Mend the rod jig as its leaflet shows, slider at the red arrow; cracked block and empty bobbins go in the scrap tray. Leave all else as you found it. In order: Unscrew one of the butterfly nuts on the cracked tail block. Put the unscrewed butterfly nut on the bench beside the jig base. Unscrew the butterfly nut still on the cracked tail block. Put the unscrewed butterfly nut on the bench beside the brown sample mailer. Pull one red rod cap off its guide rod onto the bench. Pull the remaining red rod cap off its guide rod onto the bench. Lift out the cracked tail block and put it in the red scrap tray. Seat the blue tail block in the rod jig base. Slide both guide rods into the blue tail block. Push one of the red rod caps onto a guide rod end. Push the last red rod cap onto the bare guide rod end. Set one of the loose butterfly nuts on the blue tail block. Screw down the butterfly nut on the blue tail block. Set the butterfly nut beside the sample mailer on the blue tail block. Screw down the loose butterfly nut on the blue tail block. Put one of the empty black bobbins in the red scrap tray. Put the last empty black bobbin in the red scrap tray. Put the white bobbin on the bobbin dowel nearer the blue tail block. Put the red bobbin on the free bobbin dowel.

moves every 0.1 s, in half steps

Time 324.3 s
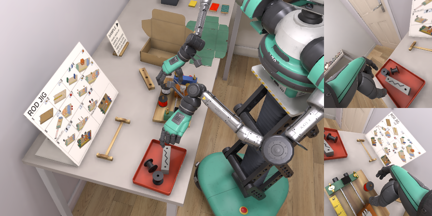C549 R514751503501600499403501477063t515507625i523585626m506586625r490540566l478539560e564676587 L511748426494600499565505576042t515492625i515415625m507456574r490459566l478461560e594711387

R505490498
hold
R500500500
hold
hold
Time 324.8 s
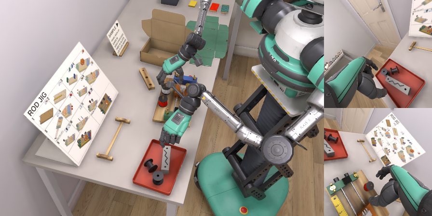C549 R515750503502600499403501476063t515507625i523585626m506586625r490540566l478539560e565675587 L511748426494600499565504576042t515492625i515415625m507456574r490459566l478461560e594711387

hold
hold
hold
hold
hold
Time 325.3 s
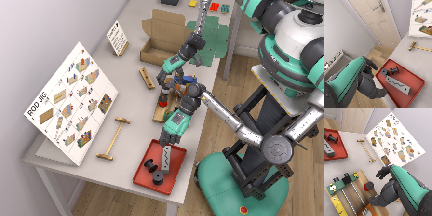C549 R515750503502600499403501476063t515507625i523585626m506586625r490540566l478539560e565675587 L511748426494600499565504576042t515492625i515415625m507456574r490459566l478461560e594711387

done
